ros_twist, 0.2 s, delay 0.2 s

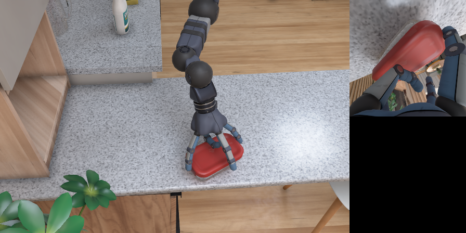R 437 -112 64, 41 13 -90, 86 28 43, 43, tips 0 27 97, 92 0 144, 0 86 147, -92 0 143. Base. Camera 936 -353 842, -64 15 -75, 23 97 0

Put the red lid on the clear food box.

twist: {linear: {x: -0.004, y: 0.001, z: -0.019}, angular: {x: 0.00, y: 0.00, z: 0.00}}
gripper: {position: 0.043}
thumb: {thumb_x: 0.000, thumb_y: 0.000, thumb_z: 0.000}
index: {index_x: 0.000, index_y: 0.000, index_z: 0.000}
middle: {middle_x: 0.000, middle_y: 0.000, middle_z: 0.000}
ring: {ring_x: 0.000, ring_y: 0.000, ring_z: 0.000}
cmd_vel: {linear: {x: 0.000, y: 0.000}, angular: {z: 0.00}}
